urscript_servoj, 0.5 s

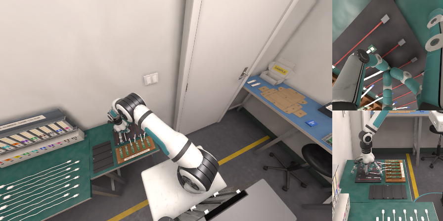R joints -28 67 73 0 40 120, 619 294 821, 0 0 -100, -5 -100 0, 9, tips 0 -12 134, 101 -33 139, 8 10 134, -8 10 134, -96 -31 142. Torso joints 790. Base. Camera 14 159 1731, 58 -26 -77, -40 -92 0
servoj([-0.4834, 1.1677, 1.2784, -0.0016, 0.6944, 2.1021])
rq_move(240)
set_thumb([0.000, -0.012, 0.134])
set_index([0.101, -0.033, 0.139])
set_middle([0.008, 0.010, 0.134])
set_ring([-0.008, 0.010, 0.134])
set_little([-0.096, -0.031, 0.142])
set_torso([0.790])
set_base([0.000, 0.000, 0.0000])

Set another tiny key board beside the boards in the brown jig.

servoj([-0.4954, 0.9866, 1.4194, 0.0010, 0.7308, 1.7856])
rq_move(255)
set_thumb([0.000, -0.007, 0.130])
set_index([0.100, -0.033, 0.139])
set_middle([0.005, 0.007, 0.131])
set_ring([-0.005, 0.006, 0.130])
set_little([-0.093, -0.031, 0.143])
set_base([0.000, 0.000, 0.0002])
